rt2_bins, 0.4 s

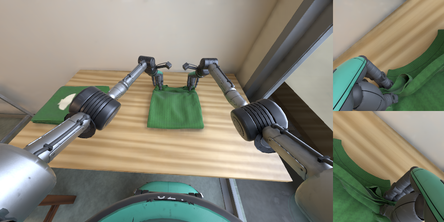R 695 -112 830, -17 11 -98, 97 17 -15, 0, tips 15 36 125, 21 51 126, 3 50 127, -12 47 122, -27 49 109. L 697 73 832, -17 -11 -98, -98 16 15, 0, tips 16 -37 125, 21 -51 126, 8 -52 127, -12 -47 122, -28 -49 109. Base. Head 3 46. Camera 125 4 1307, 62 4 -79, 5 -100 -1

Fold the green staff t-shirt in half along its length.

0 132 128 128 129 123 128 126 123 74 147 130 173 138 127 165 134 127 156 129 127 154 129 132 128 128 126 123 128 125 123 184 148 130 82 139 128 95 133 127 103 129 127 102 128 128 128 128 128 128
